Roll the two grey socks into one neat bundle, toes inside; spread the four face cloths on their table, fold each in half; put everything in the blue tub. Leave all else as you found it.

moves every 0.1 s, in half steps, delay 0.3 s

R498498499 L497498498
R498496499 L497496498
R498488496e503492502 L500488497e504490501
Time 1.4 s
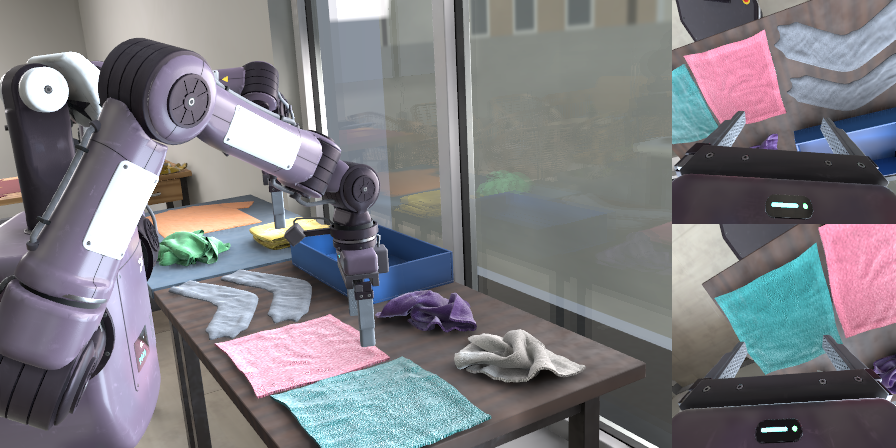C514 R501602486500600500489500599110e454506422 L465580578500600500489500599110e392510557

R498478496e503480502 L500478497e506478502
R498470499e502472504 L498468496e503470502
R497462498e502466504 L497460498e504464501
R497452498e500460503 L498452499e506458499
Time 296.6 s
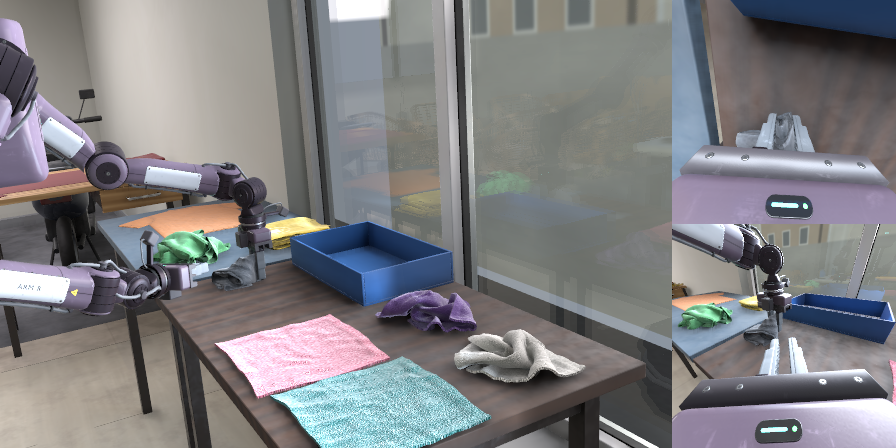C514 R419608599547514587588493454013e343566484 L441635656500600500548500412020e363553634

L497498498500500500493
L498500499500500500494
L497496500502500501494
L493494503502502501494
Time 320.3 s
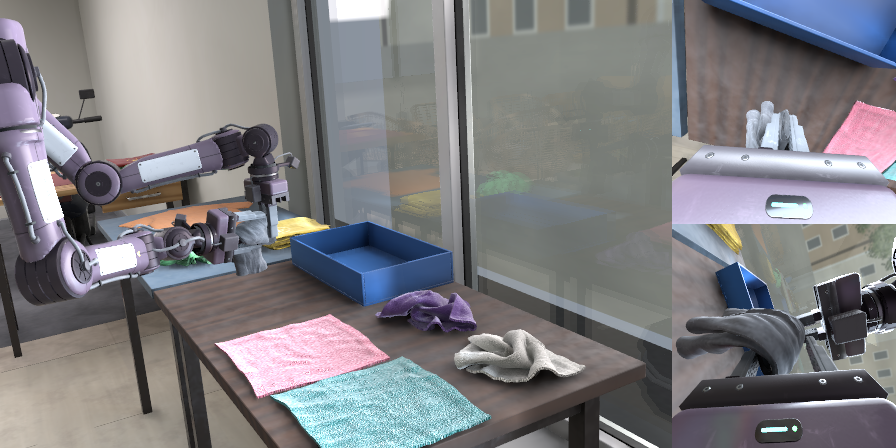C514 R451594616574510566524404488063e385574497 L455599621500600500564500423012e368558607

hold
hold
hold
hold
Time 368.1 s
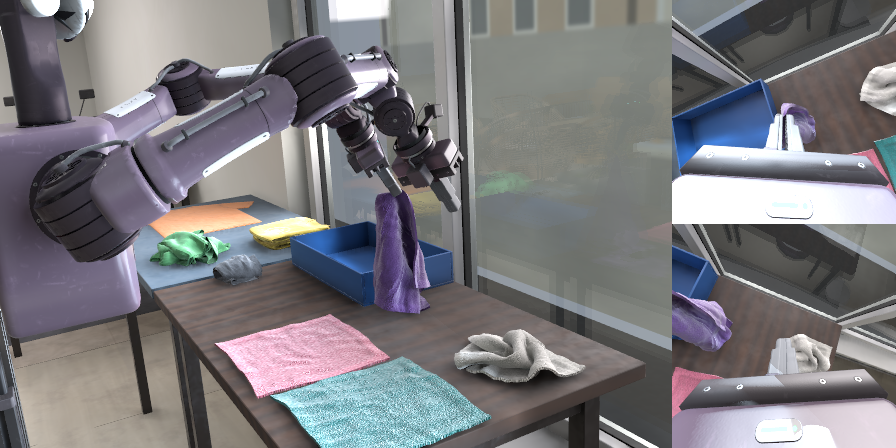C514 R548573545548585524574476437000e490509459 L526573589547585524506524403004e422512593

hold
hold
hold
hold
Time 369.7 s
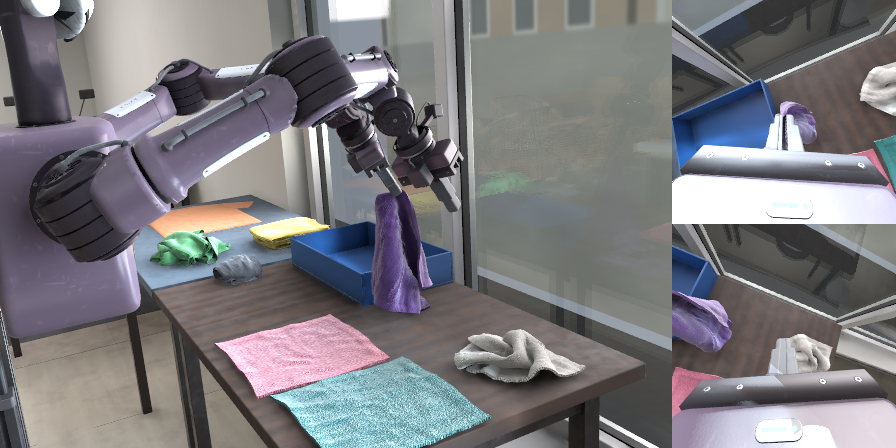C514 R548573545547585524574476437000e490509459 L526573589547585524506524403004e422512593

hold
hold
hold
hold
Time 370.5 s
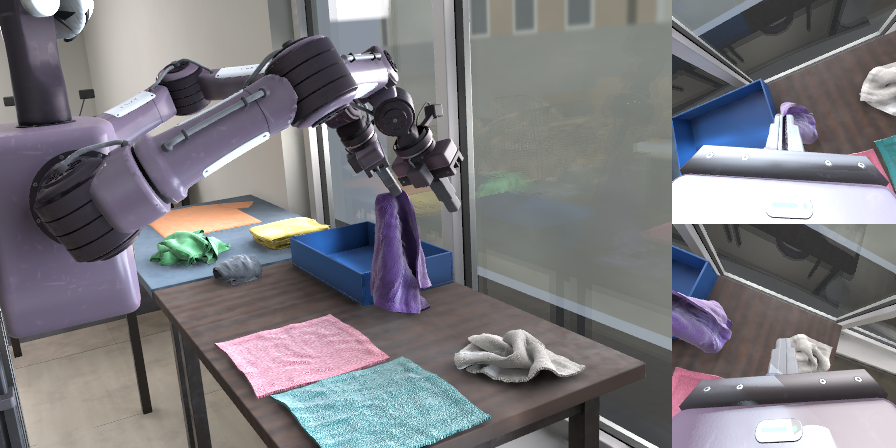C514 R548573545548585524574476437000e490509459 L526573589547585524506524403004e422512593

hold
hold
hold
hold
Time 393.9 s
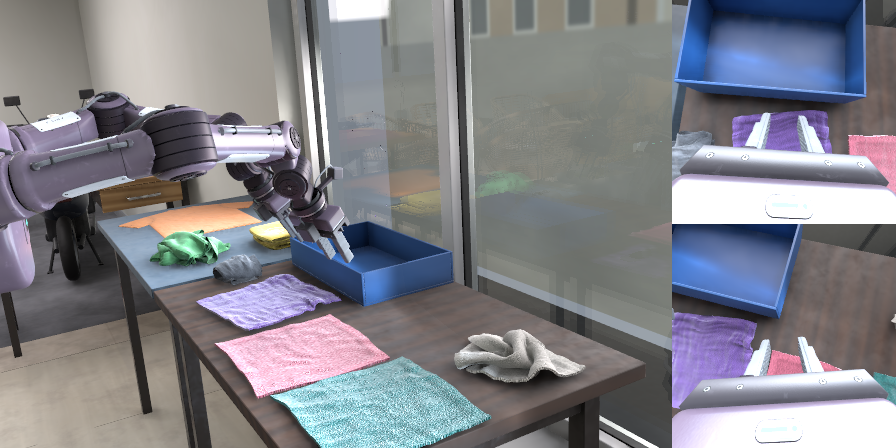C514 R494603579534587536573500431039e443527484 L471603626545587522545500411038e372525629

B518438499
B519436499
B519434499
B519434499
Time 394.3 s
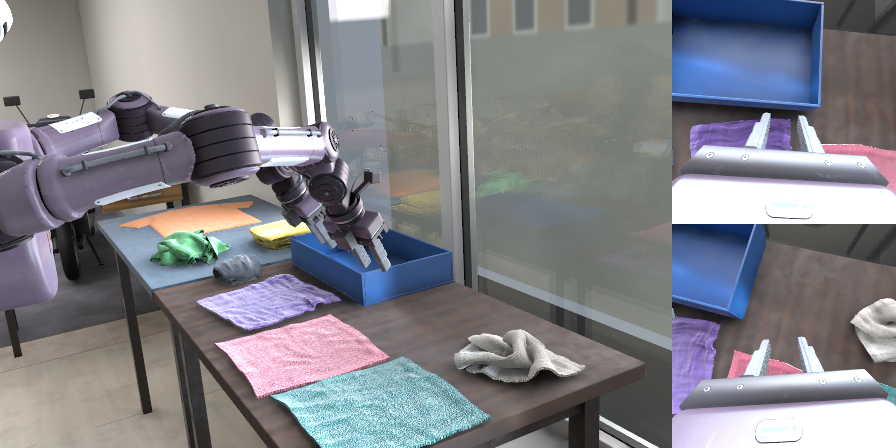C514 R514603558534587536572500431039e461527465 L491603605545587522545500411038e390525610

B519436499
B519437499
B518440500
B517443500
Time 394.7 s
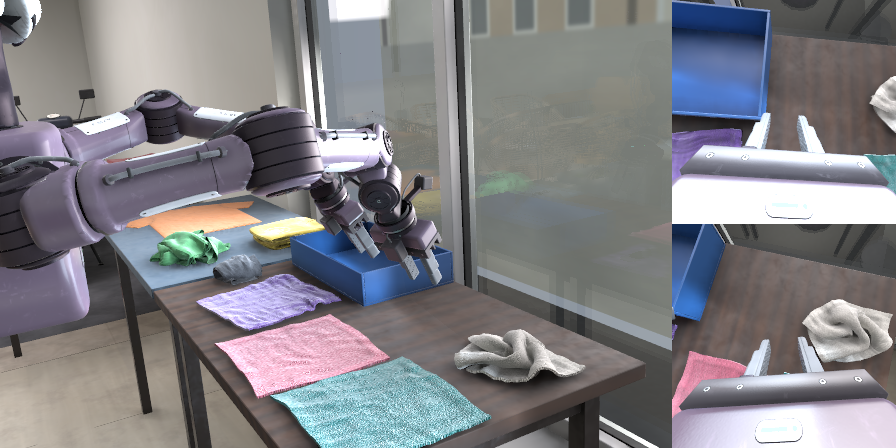C514 R535603535534587536572500431039e482527442 L512603582545587522545500410038e411525588

B516447499
B515452499
B513457500
B511463500
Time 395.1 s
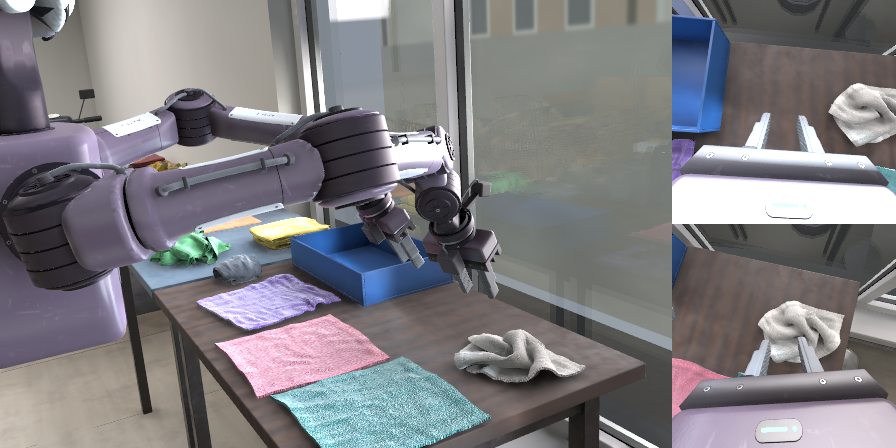C514 R555603514534587536572500431039e501527422 L532603561545587522544500410038e431525567

B509470500
B506478499
B504485499
B502492500
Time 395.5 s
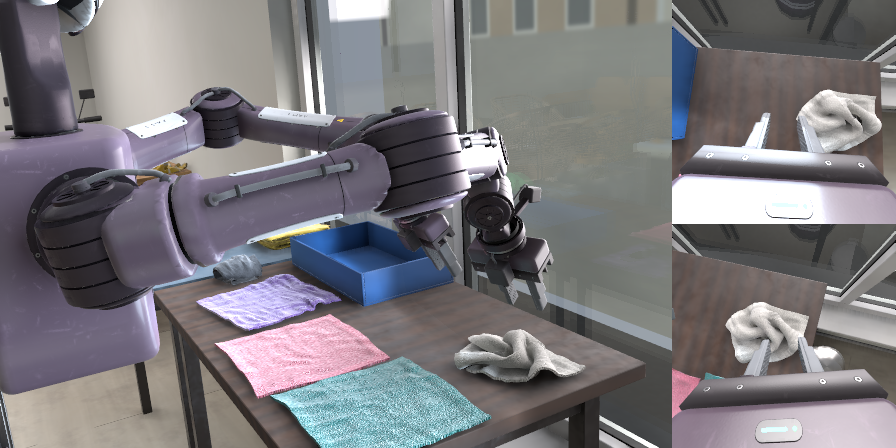C514 R569603499534587536572501431039e515527406 L546603546545587522544500410038e445525552

hold
hold
hold
hold
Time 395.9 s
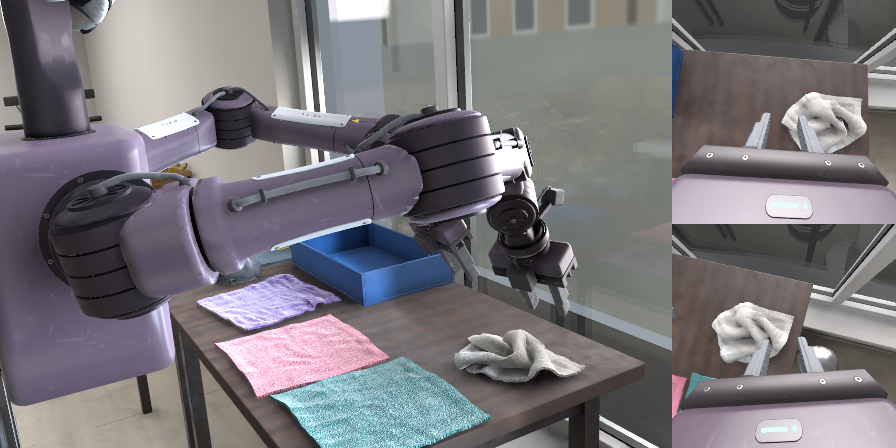C514 R574603493534587536572500431039e520527401 L551603540545587522544500410038e450525547

hold
hold
R497508500e500514507 L497508500e505514496
R497524500e500530507 L497524500e505530496
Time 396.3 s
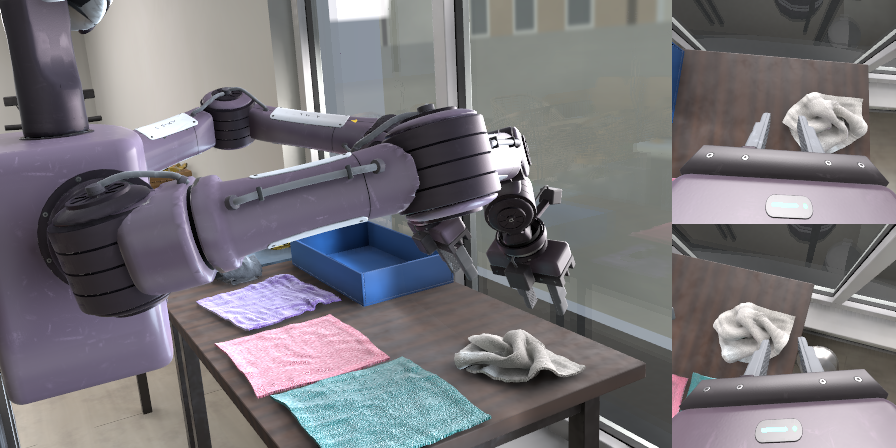C514 R574603494535587536572500431039e520527401 L551603541545587522544500410038e450525547

R497536500e500540507 L497536500e506540495
R498536499e500540507 L498536499e506542495
R497526498e500532507 L498526499e504534495
hold
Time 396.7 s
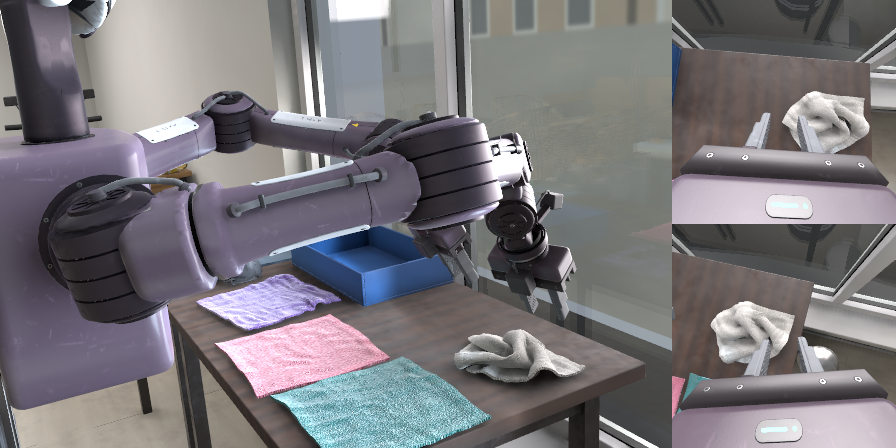C514 R574605493535587536572500431039e520530401 L551605541545587522544500410038e450527547

hold
hold
R498500499
hold
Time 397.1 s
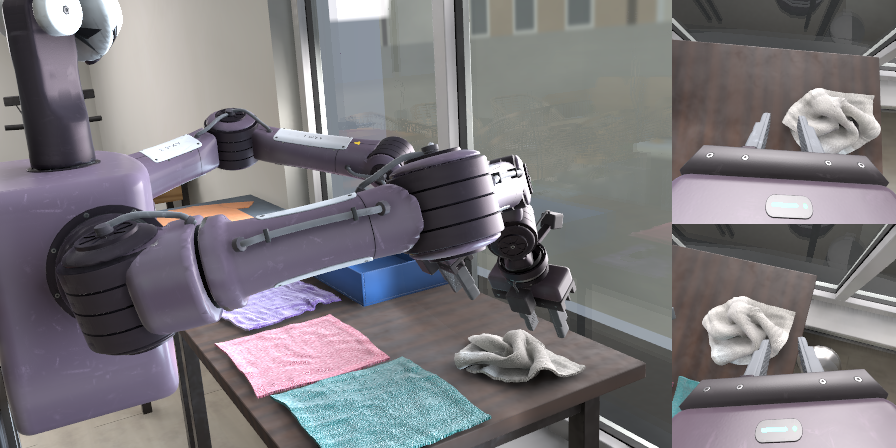C514 R574612493534587536572500431039e520536401 L551612541545587522544500410038e450534547

R500502500500498500500 L498502499500498500500
R505510506500490500500 L498508496498492503500
R512518511500484500500 L499516494494488508497
R515524511500482500500 L499522494493484510500
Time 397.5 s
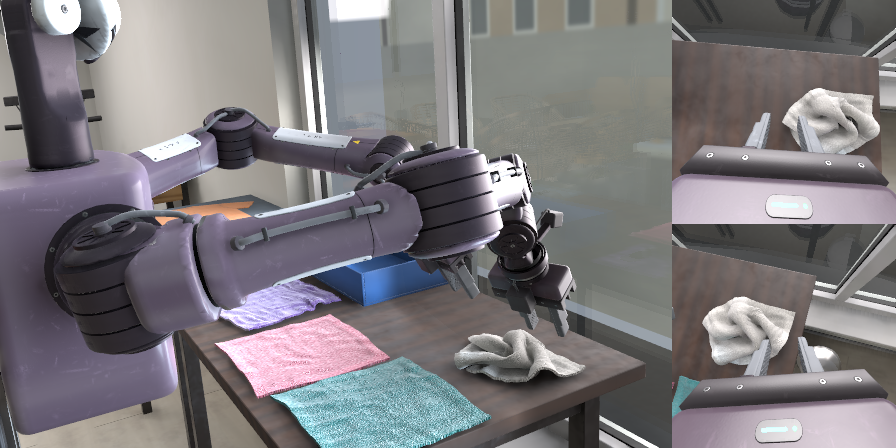C514 R574611493534587536572500431039e520536401 L551611541545587522544500410038e450533547

R515522511500480500500 L499522494494484508500
R515520511501480498500 L499520494494484508500
R513522512501480498500 L498518496494484508500
R515522511500482500500 L499518494494484508496
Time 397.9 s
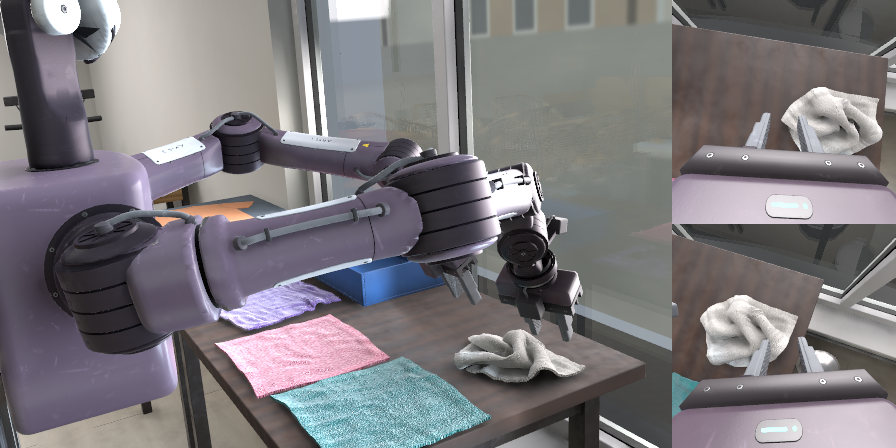C514 R576615495530587539579500438039e520538403 L551615540539589523552499414038e454536543

R513520512500482500497 L499520494494484508495
R515522511500480500500 L499522494494486508500
R515522513500480500500 L498522496494486508500
R513524512500482500500 L498520496494484508500
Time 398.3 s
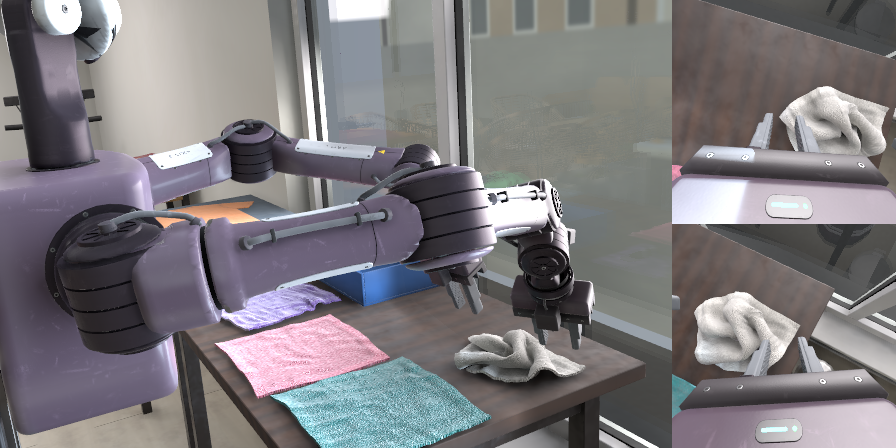C514 R580620498524587544587500451039e520541408 L552620539530593522562499421031e459539537

R512518511501484498500 L496516495494486508500
R505510504501490498500 L495510496496492505500
L494502498500498500497
hold
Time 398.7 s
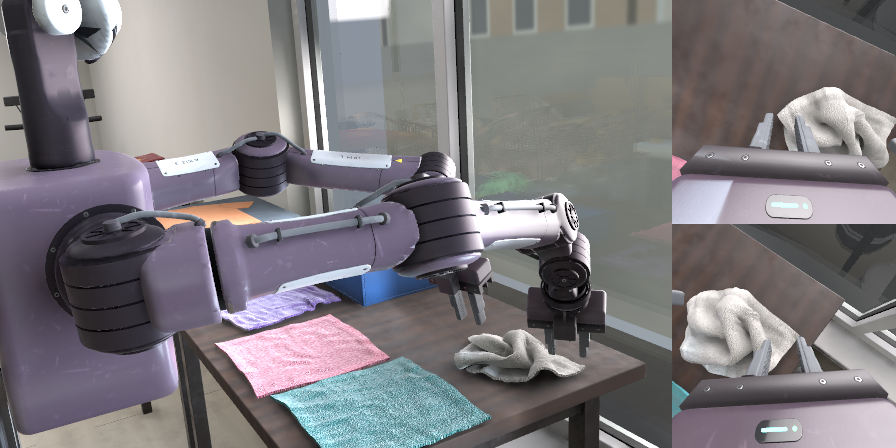C514 R584626501517587547594500465036e518546417 L552625538521595521571500429030e465544528

L494496501500500500500
L494498501
hold
hold
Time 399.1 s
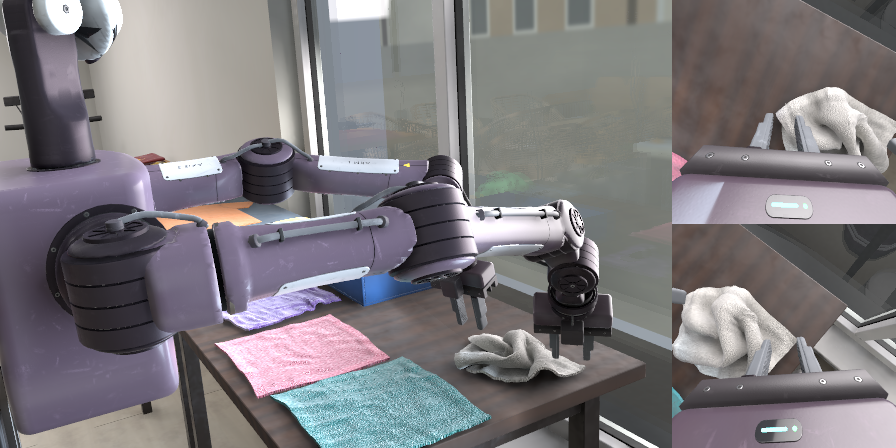C514 R585627502516586548595500469036e518548419 L553626537519596520573500432030e466545525

hold
hold
hold
R494498498 L492498501
L490500500
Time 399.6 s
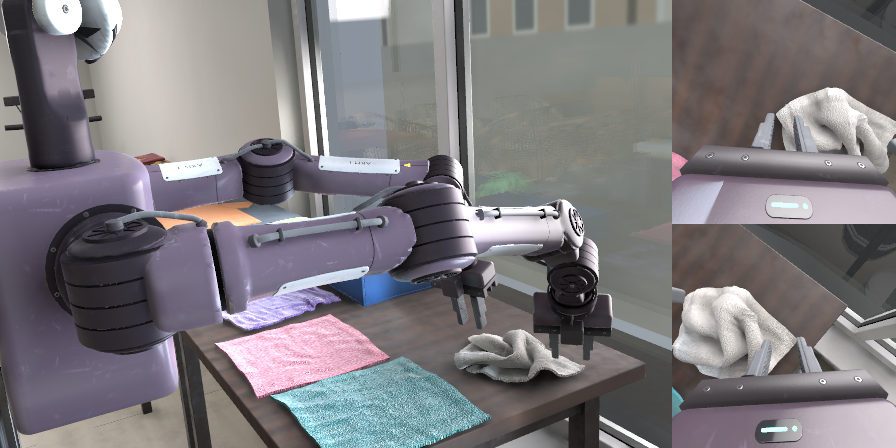C514 R586627502516586548595500469036e518548419 L553626538519596520573500432027e466545524

hold
hold
hold
R496506505 L498510503498500496500
R496516512 L501522506495500494500
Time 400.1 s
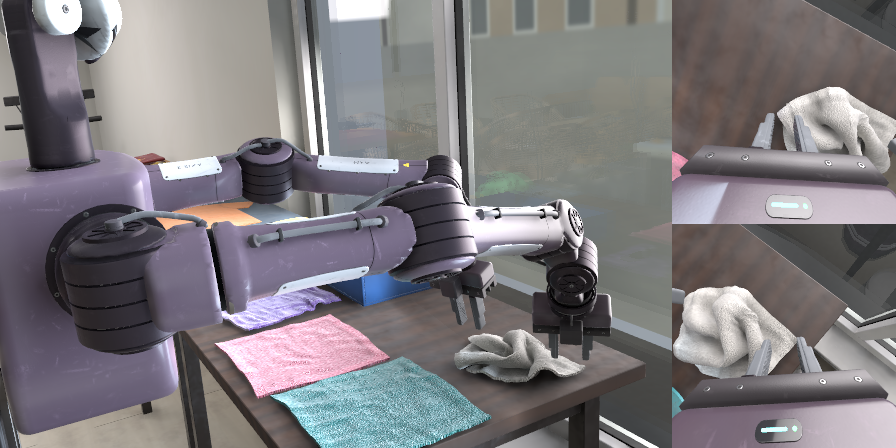C514 R585627502516586548595500469036e518548419 L552626538519596520573500432027e466545525

R495520516 L500524507495500494500
R495516514 L501520506493500493500
R495514506 L499518502493500493500
R494512501 L497516500495500494500
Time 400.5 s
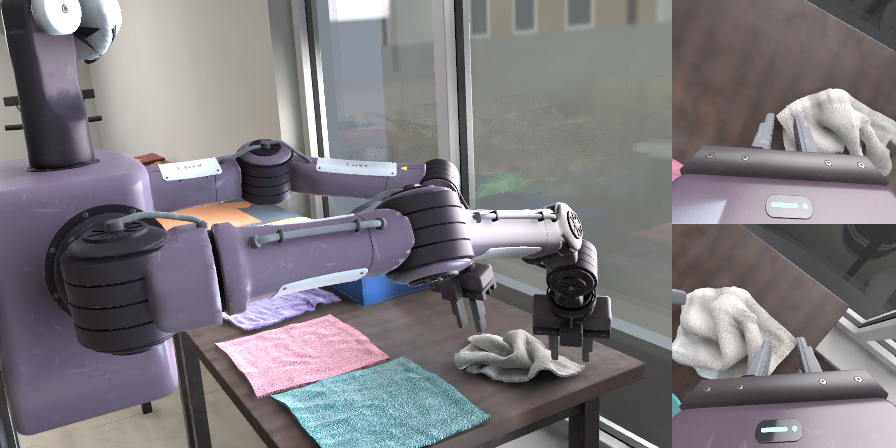C514 R585629504516586548595500469036e517549422 L553629538521596518573497432027e465547527

R494512498 L497514500
R495512496500500500487 L496512499498500499491
R502506494 L492508501
R506502492500500500490 L489504505500500500482
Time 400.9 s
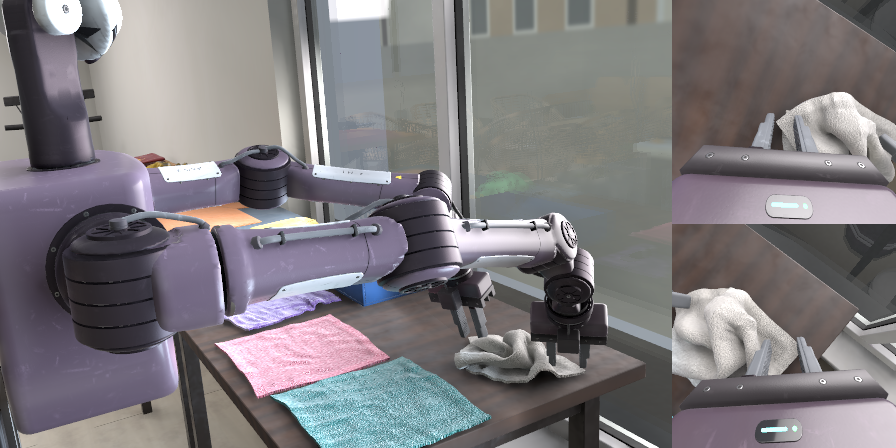C514 R586633506516586548595500469036e515553426 L554633539526596514573490432027e463549531

R509504491 L488506506
R505502494500500500490 L487506508
R500502493498500499490 L488506506
R496502495498500499490
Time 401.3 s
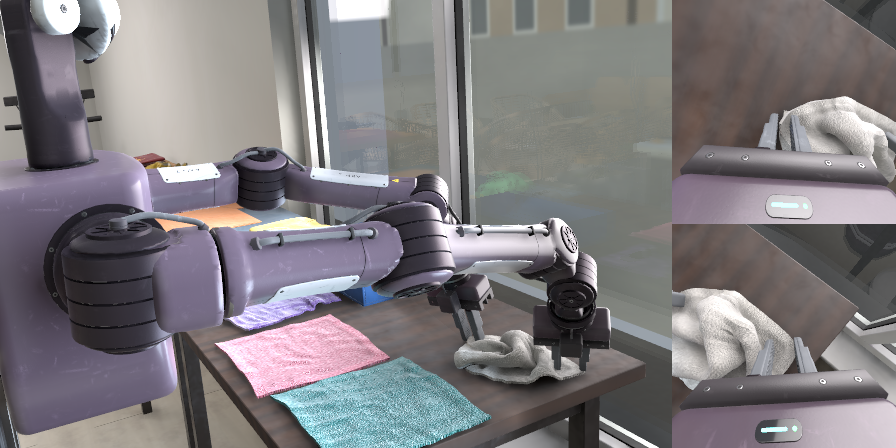C514 R587634506516586548595500469023e513555429 L553634540527595513573489432010e462550532

R496502495500500500490
R494502495499500502493 L492506501500500503495
R494502495499502502493 L492506501500500503495
R494502495500502500492 L494506501502500501495
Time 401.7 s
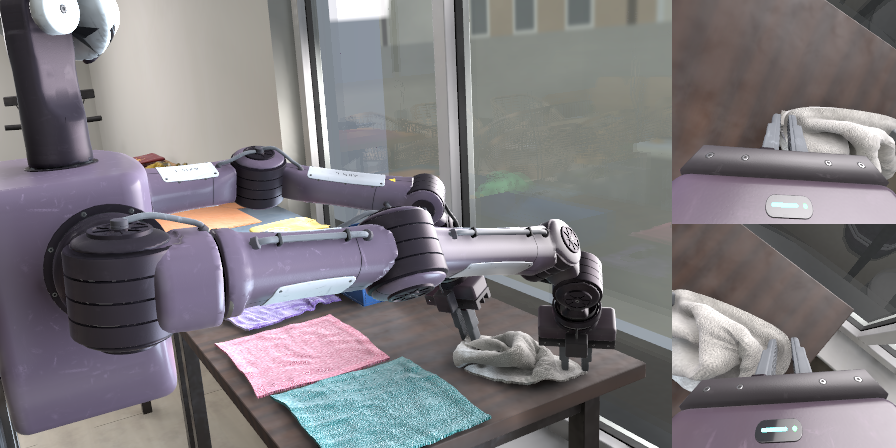C514 R588634505516586548595500469020e512557431 L552634541527595513573489432009e461550534

R494502495500500500495
hold
hold
hold
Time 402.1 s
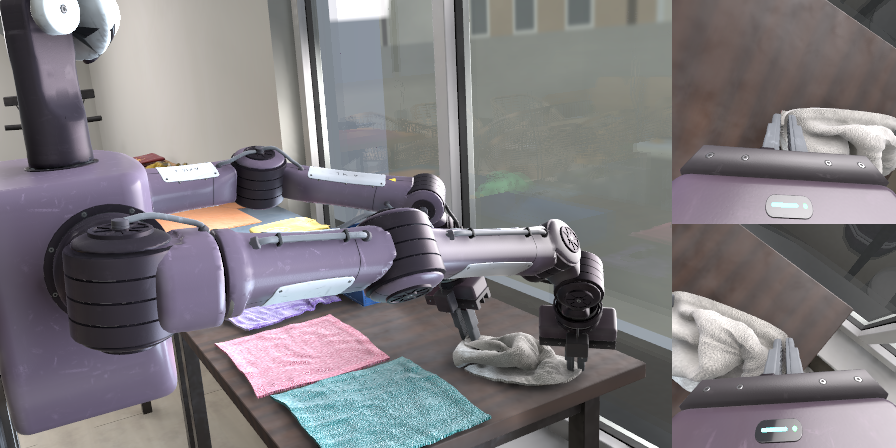C514 R589634506515586548595500469005e511557432 L553634541527595513573489432005e462550534

hold
hold
hold
hold
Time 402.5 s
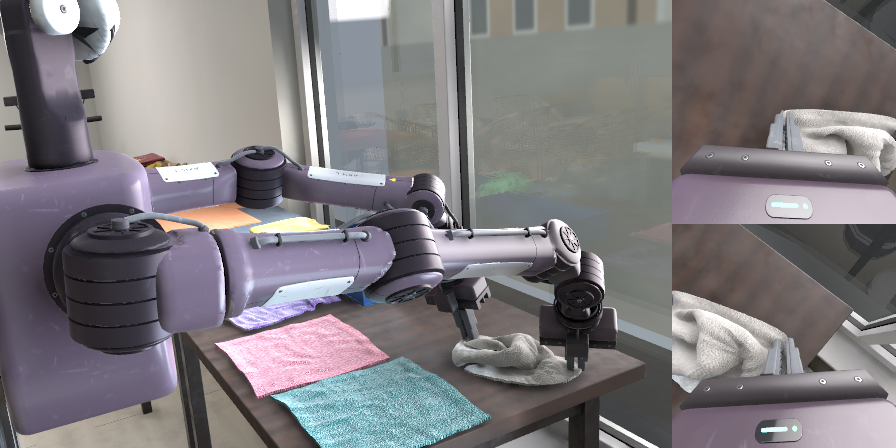C514 R589634506515586548595501469004e511558432 L552634541527595513573489432003e462550534

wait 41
R488484496 L492486497502500504500
R482464497 L493468493505500506500
R482450497 L497454488507498507500
R481448496 L495448486507498507500
R481450496 L495450486507500507500
R482458497 L494456491505500506500
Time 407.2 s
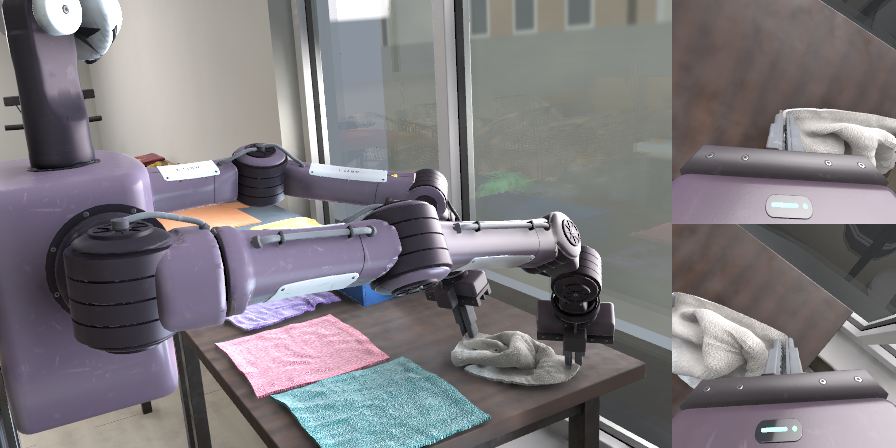C514 R588631506515587548595501469004e513553429 L552632541525596515573492432003e462548533

R488476499 L495474494504500505500
R494492498
hold
R496498499 L493500500
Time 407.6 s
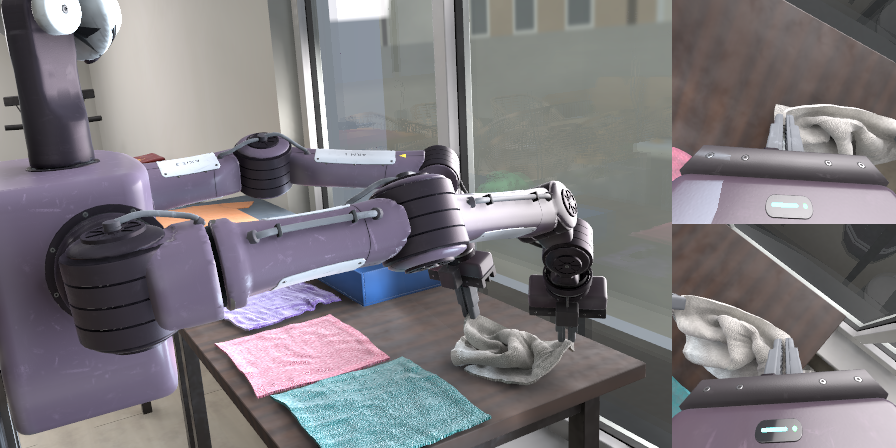C514 R585622506515587548595500469004e516545422 L553622538520596519573498432003e465543526

hold
hold
hold
R489472492496502495500 L491472499504512498500
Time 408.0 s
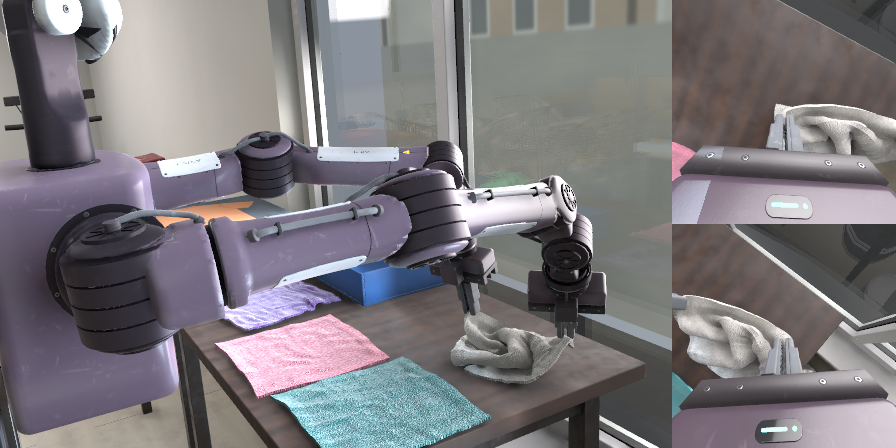C514 R585620506515587548595501469004e516545422 L553620538518596520573500432003e466543524

R479444488493502490500 L488444499510526497500
R472432484491502489500 L486430499512530497500e479454529
R472436484490504490500 L485434497511528498500e478448516
R473438486491504491500 L485438497511528498500e481452513
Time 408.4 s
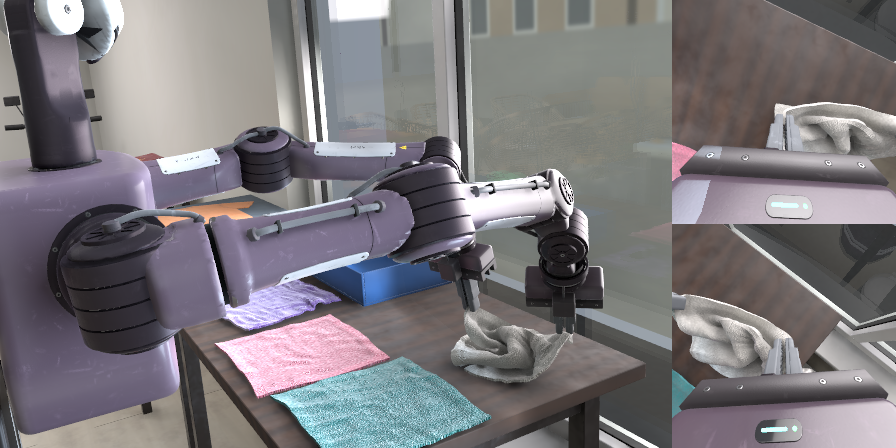C514 R584616506518587546595497468004e517543420 L552616538521596521569501427003e465541526

R473440486491502491500 L485440497510528497500e478458516
R475440484491502491500 L485440497508528499500
R470436483491504491500 L484438495508526499500
R466436483491504491500 L482436494510526497500
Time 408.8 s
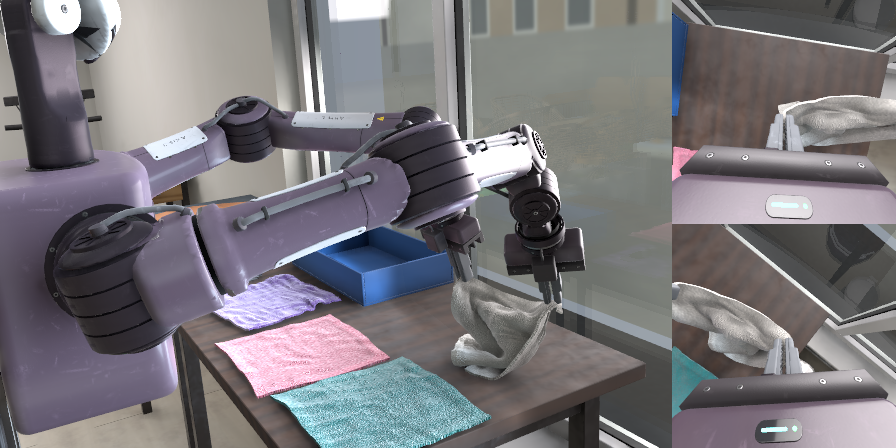C514 R579603503525588540594489466004e517531413 L550603537527593524553507416003e459529533

R466438483491502491500 L477436494510526497500e473454507
R467442481491502491500 L477440494508524499500e472452502
R465442480491504491500 L477442491508524499500
R462446480493504493500 L475448490508522499500
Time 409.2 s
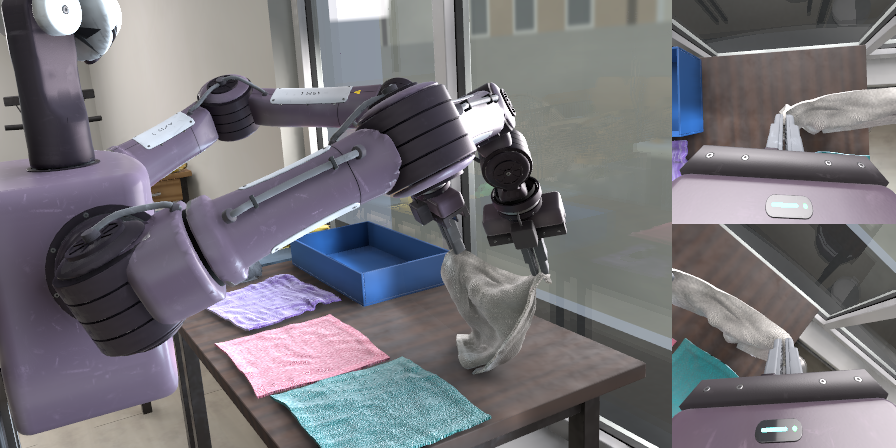C514 R572588499533588533591479465004e515522409 L546588536534591525533513406003e452519538

R461450482495502494500 L474450488508518499500
R461452482495502494500 L471452486507518500500
R461454479495502494500e480466493 L467454484506518499500
R458456479495502494500e473458493 L465456484507518497500e465476507
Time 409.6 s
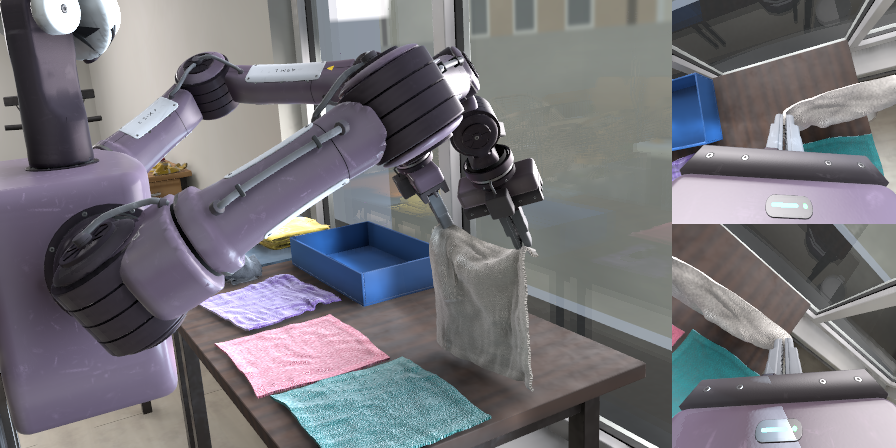C514 R565577495539588528589472464003e512514406 L542577534539589524518518403003e444510540

R458462479494502495495e472460494 L465460484507516497500e464468499
R472476487e483476500 L478476489503510500500e479478495
L494492495
R503502500500500500500
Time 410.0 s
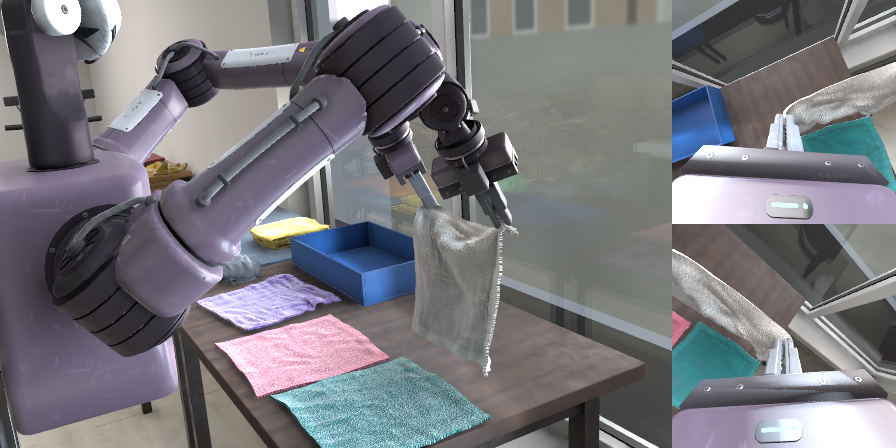C514 R556566490544587524587466464003e507505402 L535566531544587523503524403003e436504542

hold
hold
hold
hold
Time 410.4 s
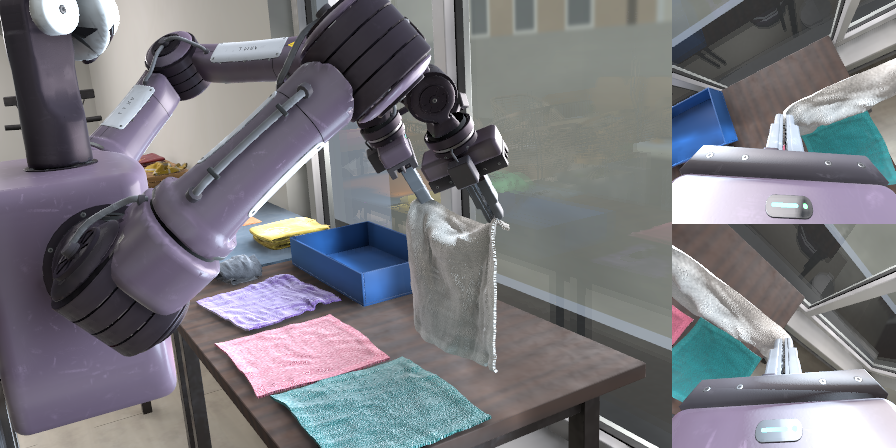C514 R554564490545587522587465465002e505502402 L533564530544587522500525403003e433501542

hold
hold
hold
hold
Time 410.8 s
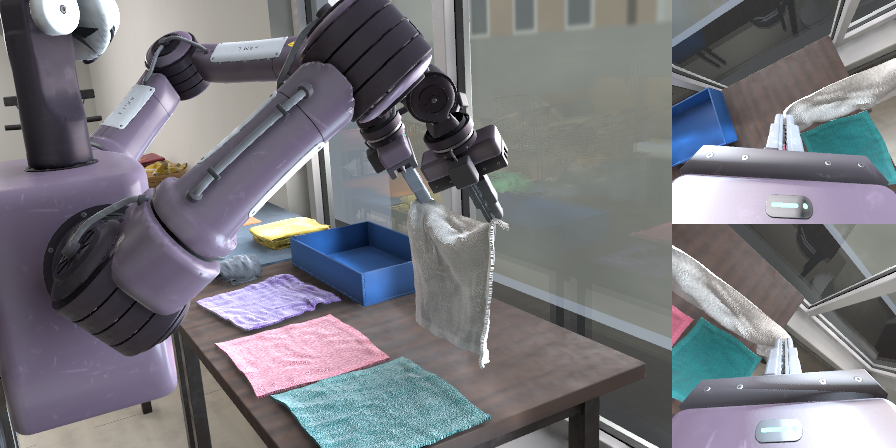C514 R554564489545587522587465465002e505502402 L533564530545587522501525403003e433501542

R498498499
L500498497
R498500499
hold
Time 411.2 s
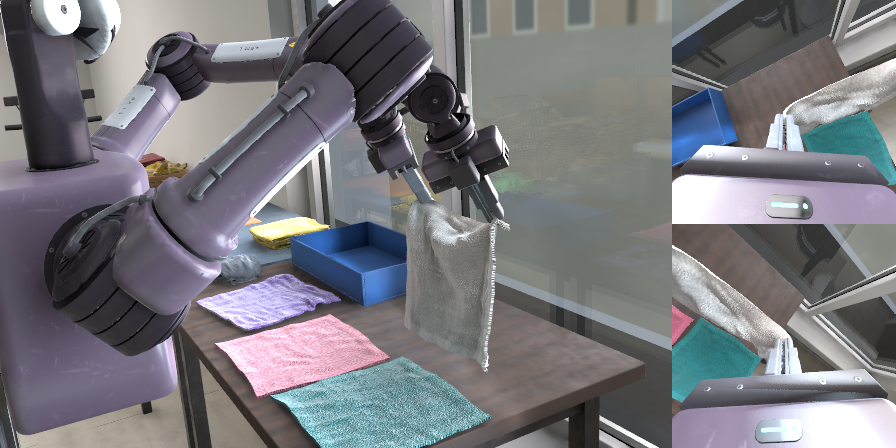C514 R554564489545587522587465465002e505502402 L533564530544587522500525403003e433501542

L498500499
R498498499
hold
hold
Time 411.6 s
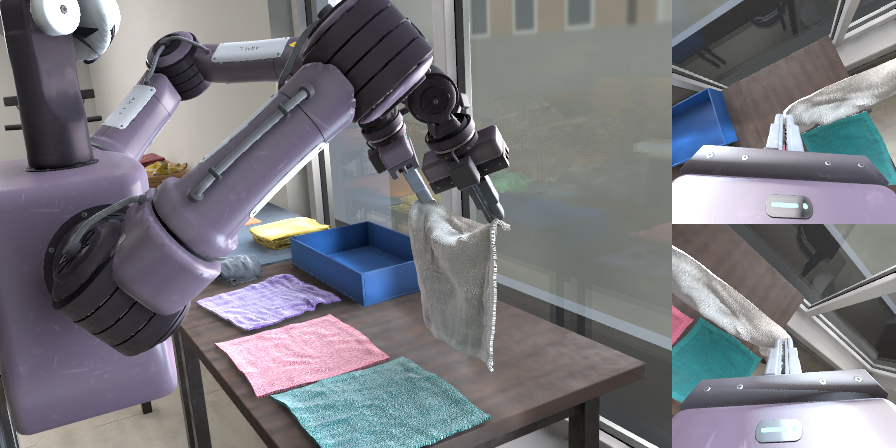C514 R554564490545587522587465465002e505502402 L534564530544587522500525403003e433501541

L498498499
hold
hold
hold
